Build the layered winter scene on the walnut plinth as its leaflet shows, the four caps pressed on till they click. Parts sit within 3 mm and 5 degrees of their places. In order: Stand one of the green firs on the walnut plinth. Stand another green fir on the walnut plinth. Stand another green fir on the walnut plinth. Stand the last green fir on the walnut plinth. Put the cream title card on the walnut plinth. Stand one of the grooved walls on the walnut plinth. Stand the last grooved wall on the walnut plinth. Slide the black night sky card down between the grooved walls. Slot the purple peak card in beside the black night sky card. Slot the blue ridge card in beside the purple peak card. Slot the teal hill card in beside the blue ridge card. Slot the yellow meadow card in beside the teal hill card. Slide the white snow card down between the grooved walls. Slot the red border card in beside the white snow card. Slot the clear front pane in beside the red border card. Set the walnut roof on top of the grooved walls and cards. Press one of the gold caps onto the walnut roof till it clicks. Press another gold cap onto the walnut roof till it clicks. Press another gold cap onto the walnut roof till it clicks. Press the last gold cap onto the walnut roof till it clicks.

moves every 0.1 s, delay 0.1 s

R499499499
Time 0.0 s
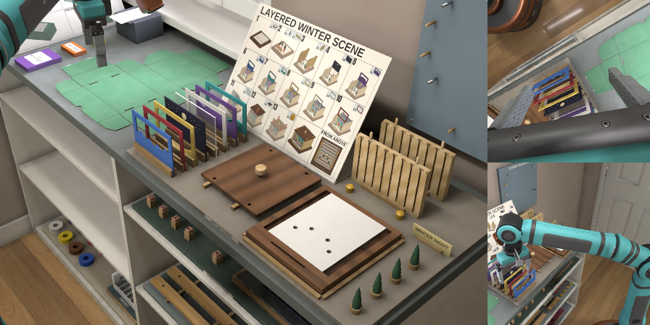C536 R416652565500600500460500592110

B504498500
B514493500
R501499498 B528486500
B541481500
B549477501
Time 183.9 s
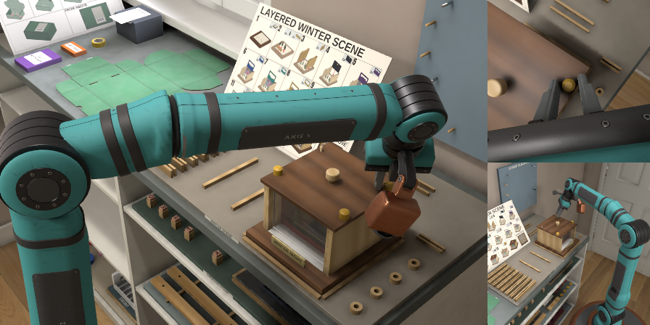C536 R563678481503593538600500492027

R509477510500496502500
R519486521500491503500
R528500531501487505500
R534514538502484506500
R537523541502483507500
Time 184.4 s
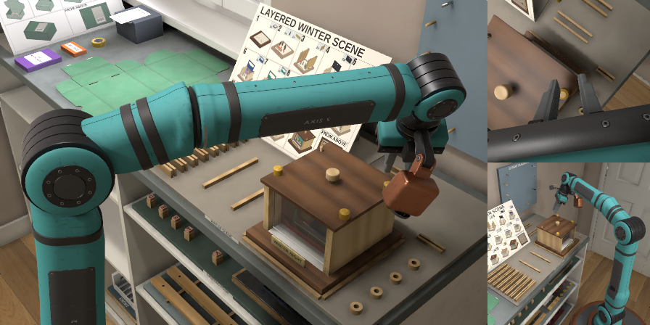C536 R570673489495592538600504503027

R534528544502483507500
R529531548502484507500
R516532551501486506500
R503533553501489504500
R487531554501493502500
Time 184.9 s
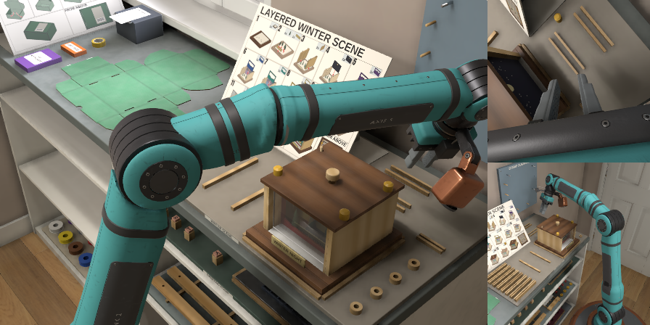C536 R583686509476590536595514527027

R477530554501496501500
R472529552501498501500
R471528549501498501500
R475525542
R479522534
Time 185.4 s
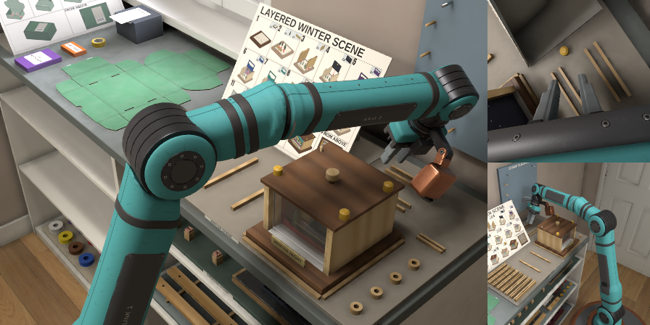C536 R574700531472589535593516533027

R486517522500499500500
R492514512
R497509504
hold
hold
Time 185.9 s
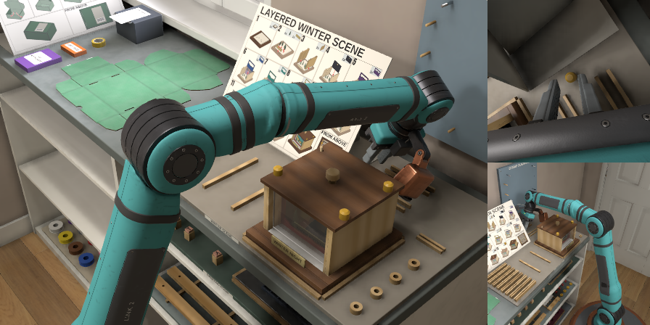C536 R569707539472589535593516534027

hold
R497505502
R495512505
R493517507
R494517506
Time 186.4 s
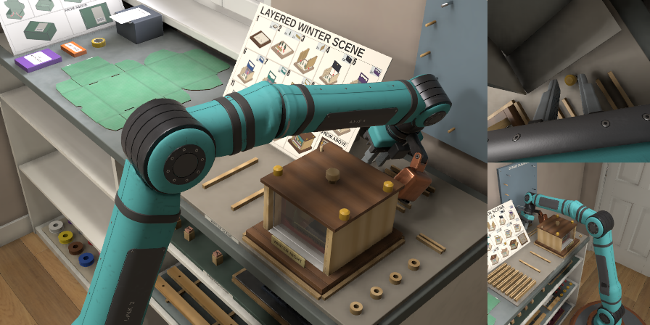C536 R568711541472589535593516534027

R495511504
hold
hold
hold
R500498499500500500472
hold
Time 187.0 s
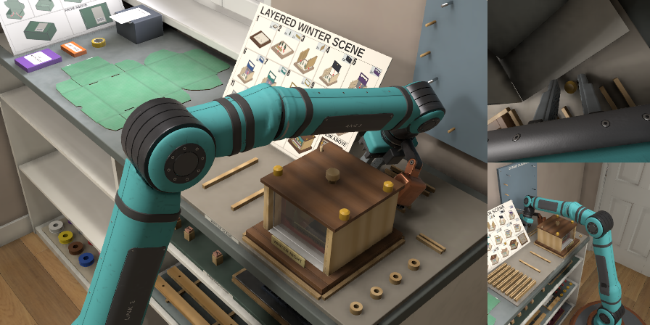C536 R567714542472589535593516534027

hold
hold
R500496498
R502490496
R505480492
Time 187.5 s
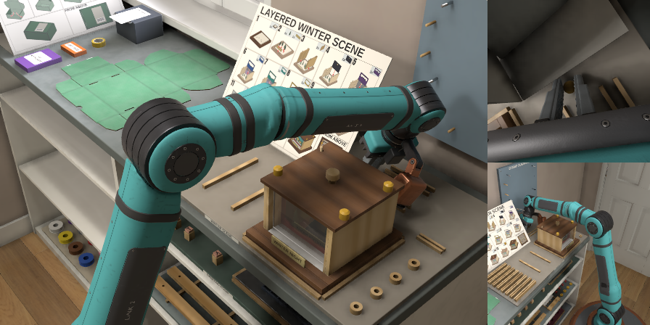C536 R567713541472589535593516534017

R509467487
R510458483
R509454481500498500500
R500455479501493500500
R486457477501486499500
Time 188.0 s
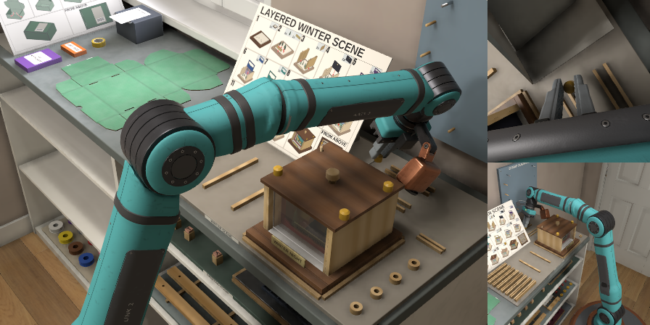C536 R571697535471589534592516536017

R473460475501481499500
R466464475501478498500
R463468476501477499500
R462470477501477499500
R462470477501477499500
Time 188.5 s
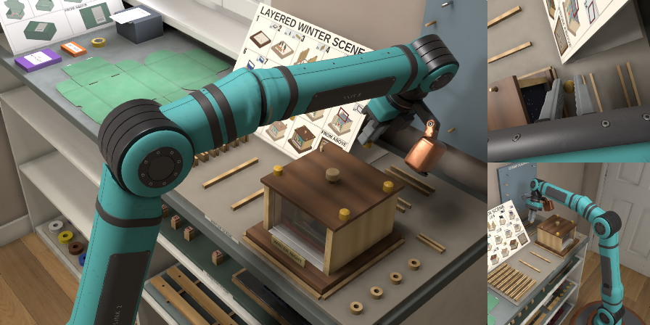C536 R558682525464590525577513563017

R462470477501477499500
R462471477501477499500
R463473477501477499500
R465476478501478499500
R470483480501481499500
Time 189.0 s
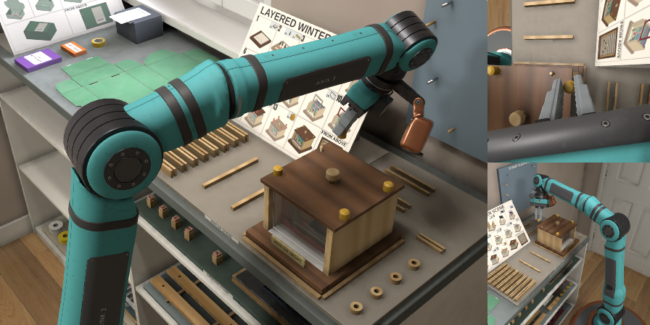C536 R542670515459590514551510585017

R476493484501485499500
R483506489500490499500
R490514494500494499500
R495517497
R498513498500499500500
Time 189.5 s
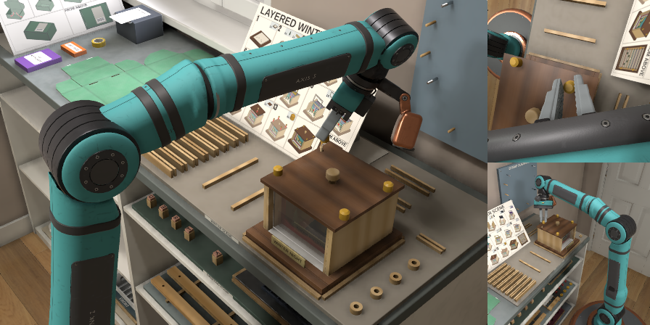C536 R535672511458591508538509592017

hold
R499502499
hold
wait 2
R499499501
R499499503
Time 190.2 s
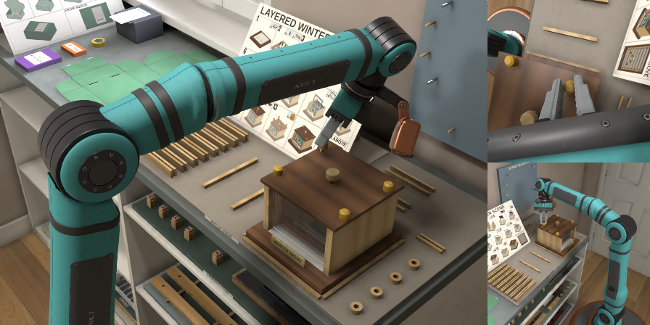C536 R535674510458591508537509592017

R498499505
R498501506
R498502505
R499503505
R499504503
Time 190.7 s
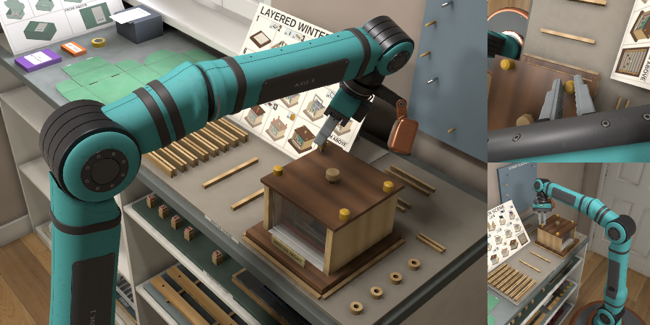C536 R534675513458591508537509592017

R499505501
R499505499
R499503499
hold
hold
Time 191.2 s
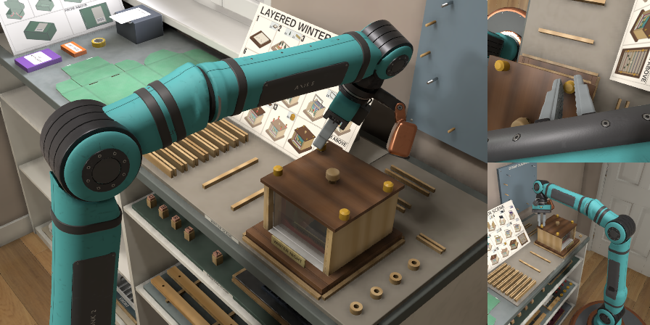C536 R534677514458591508537509592017

hold
R499502499
R499504499
R500505499
R500504499
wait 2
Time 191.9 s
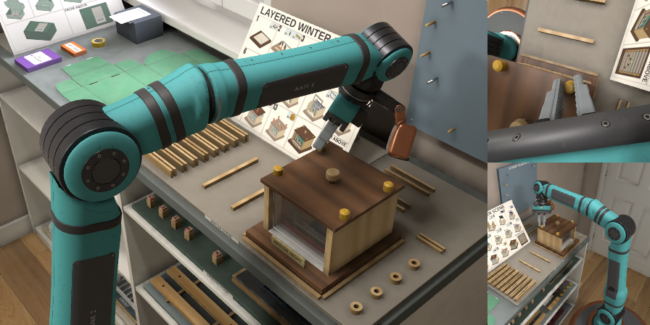C536 R534678513458590508537509592017

R499501500
R499499500
hold
hold
R499498499500500500511
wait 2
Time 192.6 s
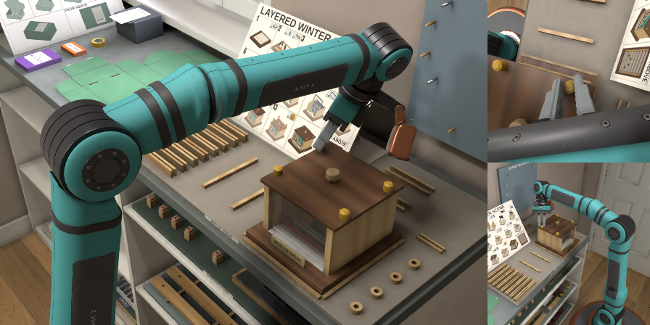C536 R534678513458590508537510592028

hold
R499498499
R499492499
R500485499500500499500
R501479499500500495500
R501476499499500490500
